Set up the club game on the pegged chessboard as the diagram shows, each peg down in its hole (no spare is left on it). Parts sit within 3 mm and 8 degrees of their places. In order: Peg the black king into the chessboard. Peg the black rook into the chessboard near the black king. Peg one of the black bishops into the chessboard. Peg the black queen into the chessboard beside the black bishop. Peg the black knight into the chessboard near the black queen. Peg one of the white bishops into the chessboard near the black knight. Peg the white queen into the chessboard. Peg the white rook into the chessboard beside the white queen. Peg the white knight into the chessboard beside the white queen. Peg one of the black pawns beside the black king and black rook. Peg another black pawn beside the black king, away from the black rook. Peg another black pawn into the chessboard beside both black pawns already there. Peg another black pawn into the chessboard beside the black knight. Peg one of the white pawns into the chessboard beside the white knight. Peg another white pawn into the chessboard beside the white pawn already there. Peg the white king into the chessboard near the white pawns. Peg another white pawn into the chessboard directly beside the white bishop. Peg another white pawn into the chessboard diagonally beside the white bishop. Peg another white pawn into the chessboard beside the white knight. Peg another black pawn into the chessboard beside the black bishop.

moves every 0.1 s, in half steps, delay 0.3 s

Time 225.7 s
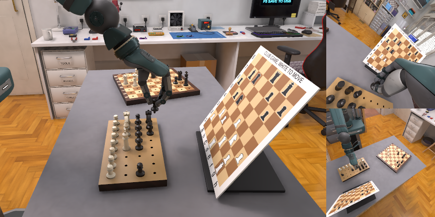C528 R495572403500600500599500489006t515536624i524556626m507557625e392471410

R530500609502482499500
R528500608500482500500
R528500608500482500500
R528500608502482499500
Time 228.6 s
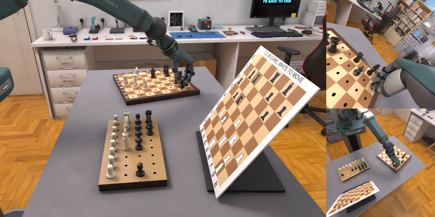C528 R519591484500600500594500535005t516536624i524556626m507556625e418502443

hold
Rt500506498i499496499m500498499
R499506498t501510497i498495499m499496498
R497512500t501511497i498494498
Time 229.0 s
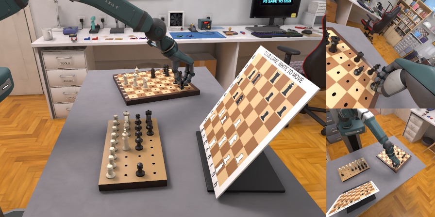C528 R519592484500600500594500535005t516536624i524556625m507556625e418503443

R497514500
R499512498m500496498
R499508498
hold
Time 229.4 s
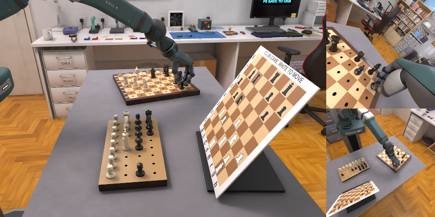C528 R519593484500600500594500535004t516537624i524556626m506556625e418503443

hold
R500504500
R500502500t501508498i499496499m500497499
Rt500503500i500499500m500499500
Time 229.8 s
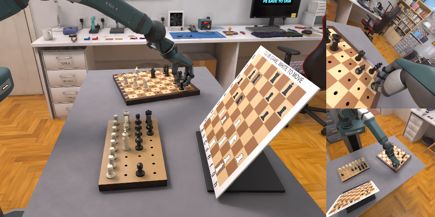C528 R519594484500600500594500535004t515537624i524556625m506555624e419503443

Rt500499500i500501500m500501500
Rt500497500i500503500m500503500
Rt500495500i500505500m500505500
Rt500496500
Ri500503500
hold
Rm500501500
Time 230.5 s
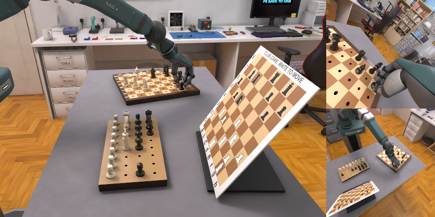C528 R519594484500600500594500535012t515533625i524560626m506560625e419503443

hold
R500498500
R500494500
R500488500
R502476499
R498462494
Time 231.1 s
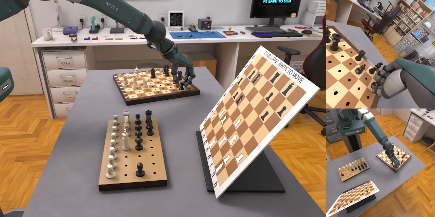C528 R519594484500600500594500535016t515531625i524562626m506562625e419503443

R494444477500504500500
R488434457500506500500t500502499i500498499
R481440430500510500500t500502500i500499500m500499501
R478456408500512500500i500499500m500499500
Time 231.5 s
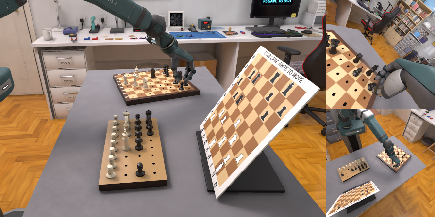C528 R519588484500600500594500535016t515531625i524562626m506562625e417501442

R473472398498514501500
R474484396498516501500
R474494393500516500500
R473498391500518500500
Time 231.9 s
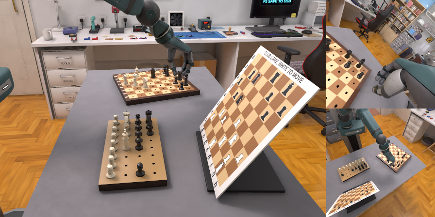C528 R514576468501600500596499527013t515533625i524561626m506561625e411489435

R473500391500518503500
R473500391500518503500
R475500390498518501500
R473500391500518500500
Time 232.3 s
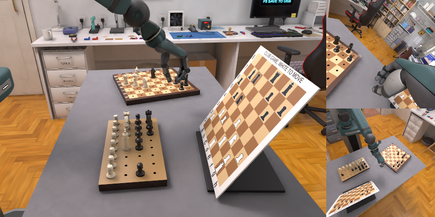C528 R509575449501600501599499517013t515533625i524561626m506561625e405481426

R472500389500518500500
R472500389498520501500
R473500391498520501500
R473500391500520500500
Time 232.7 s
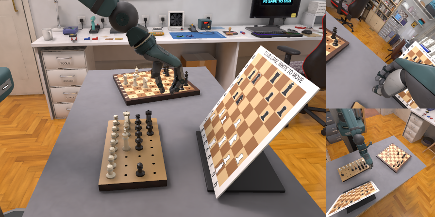C528 R503575423500600500600500501013t515533625i524561626m506561625e400476418

R472500389500520500500
R471500388498520501500
R472500389498520501500
R473500391500522500500
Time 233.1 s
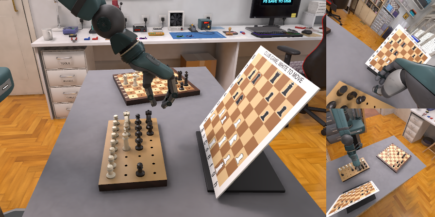C528 R497575404500600500599500488013t515533625i524561626m506561625e396473411

R472504392500522500500
R472506397500520500500
R478508415498516501500
R483510436498510501500
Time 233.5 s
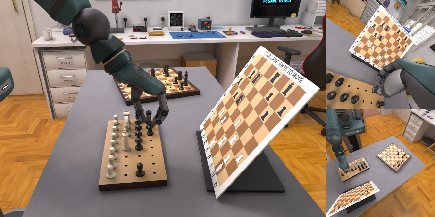C528 R491575378500600500596500471013t515533625i524561626m506561625e393472404

R489516461497506500500
R496520481499504498500
R497516492
hold
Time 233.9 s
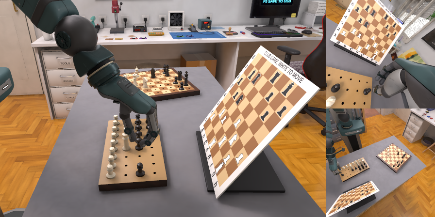C528 R487577363500600500592500462013t515533625i524561626m506561625e392473398

hold
R500498500
hold
hold
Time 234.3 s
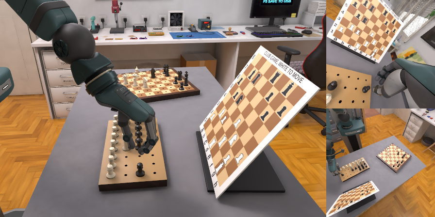C528 R486580361500600500592500460013t515533625i524561626m506561625e393474397

R501512502
R502528503
R502540503
R501544502
R500540500
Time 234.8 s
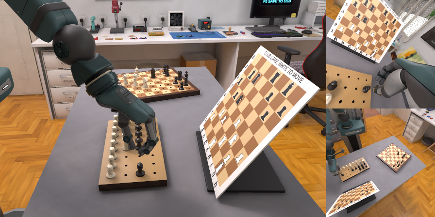C528 R486581361500600500592500461013t515533625i524561626m506561625e394474397

R500532500500500500500
R500524500
R500518500
R500510500
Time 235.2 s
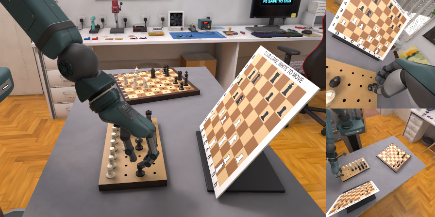C528 R487589362500600500592500461013t515533625i524561626m506561625e398478395

hold
hold
Rt500506500i500495500m500496500
hold
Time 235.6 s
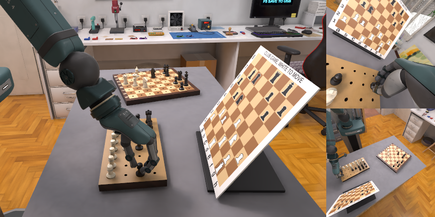C528 R487593362500600500592500461013t515533625i524561626m506561625e400480394

Rt500506500i500494500m500496501
Rt500503499i499498499m501500500
Rt500506498i499497499m500499499
hold
Rt501505498m500498499
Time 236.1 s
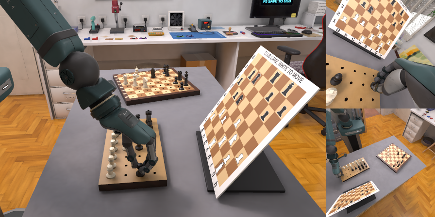C528 R487593362500600500592500461006t515536625i525557626m506558626e400480394

hold
hold
R500488500
R500476500
